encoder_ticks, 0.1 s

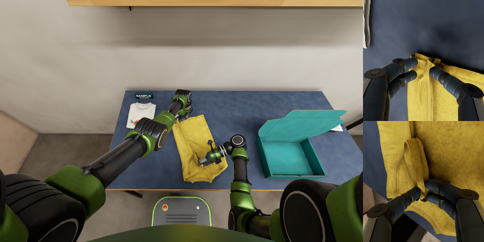R joints 11 -8 93 66 -115 72, 349 -115 31, -14 50 -86, 29 -81 -51, 5, tips 0 -11 144, 12 11 145, -12 11 145. L joints -22 45 29 11 -67 124, 635 31 29, -12 45 -88, 23 -85 -47, 18, tips 0 18 145, 12 -17 146, -12 -17 146. Torso joints 689. Base. Head 0 58. Camera 103 -1 880, 53 0 -85, 0 -100 0
2173,1959,3104,2801,737,2872,5,0,-11,144,12,11,145,-12,11,145,1796,2556,2383,2168,1285,3455,18,0,18,145,12,-17,146,-12,-17,146,689,0,0,2048,2049,2708

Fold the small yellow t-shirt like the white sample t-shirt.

2187,1966,3122,2769,740,2894,9,0,-13,144,12,12,146,-12,12,145,1785,2592,2320,2185,1321,3453,18,0,19,146,12,-17,146,-12,-17,146,689,0,0,2048,2049,2708
